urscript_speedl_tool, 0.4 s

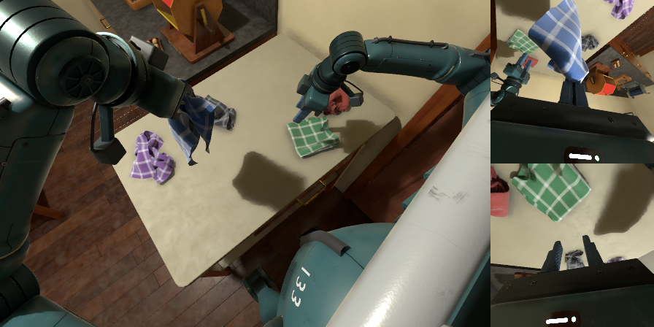R 103 522 405, -32 94 9, -27 0 -96, 40. L -143 272 264, 5 82 57, -87 -25 43, 3. Base. Camera 1505, -8 90 43, 100 9 0

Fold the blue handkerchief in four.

speedl(in_tool([0.003, -0.005, -0.001, 0.00, -0.01, 0.01]), a=5) # right
rq_move(163) # right
speedl(in_tool([-0.018, 0.011, -0.010, -0.03, -0.03, 0.01]), a=5) # left
rq_move(243) # left
set_base([0.000, 0.000, 0.000])
